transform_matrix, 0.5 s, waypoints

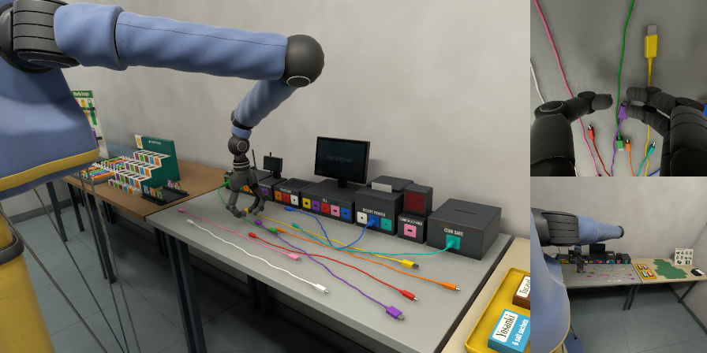R 578 -327 29, -2 -4 -100, 94 -35 0, 18, tips 0 -20 157, 15 20 158, -15 20 159. Base. Camera -368 -1119 570, 77 56 -31, 57 -82 -9
matrix: 0.345 0.938 -0.021 0.578 0.937 -0.346 -0.043 -0.327 -0.047 -0.005 -0.999 0.029; gripper: 0.018; thumb: 0.000 -0.020 0.157; index: 0.015 0.020 0.158; middle: -0.015 0.020 0.159
base: 0.000 0.000 0.000

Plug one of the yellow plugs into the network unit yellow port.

matrix: 0.298 0.954 -0.015 0.579 0.954 -0.299 -0.034 -0.317 -0.037 -0.004 -0.999 0.001; gripper: 0.017; thumb: 0.000 -0.021 0.159; index: 0.015 0.020 0.160; middle: -0.015 0.020 0.161
base: 0.000 0.000 0.001
